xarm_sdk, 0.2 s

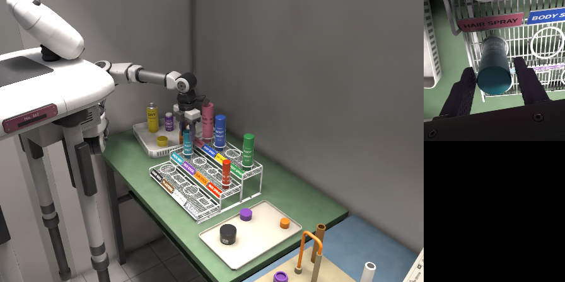R 618 -99 163, 0 0 -100, -11 -99 0, 47. Base. Camera -381 -1081 958, 66 56 -51, 65 -76 1
arm.set_servo_cartesian([618.0, -99.3, 163.4, 180.0, -0.1, -6.5])
arm.set_gripper_position(364)
base.move(0.0, 0.0, 0.0)

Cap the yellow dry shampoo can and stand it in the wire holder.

arm.set_servo_cartesian([619.1, -94.4, 189.2, 180.0, -0.1, -6.5])
